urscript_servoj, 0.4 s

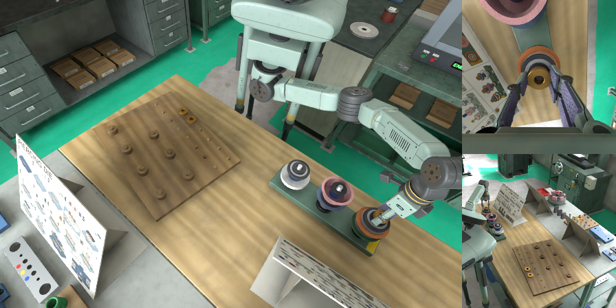R joints -75 110 79 48 82 111 146, 644 478 164, 0 0 -100, -84 54 0, 38. Torso joints 582. Base. Camera 1059 138 835, -54 -17 -82, -37 93 5
servoj([-1.3023, 1.9123, 1.3818, 0.8451, 1.4273, 1.9332, 2.5425])
rq_move(174)
set_torso([0.582])
set_base([0.000, 0.000, 0.0000])

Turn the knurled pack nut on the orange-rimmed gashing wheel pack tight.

servoj([-1.3023, 1.9122, 1.3815, 0.8469, 1.4266, 1.9332, 2.5491])
rq_move(144)
set_base([0.000, 0.000, -0.0001])
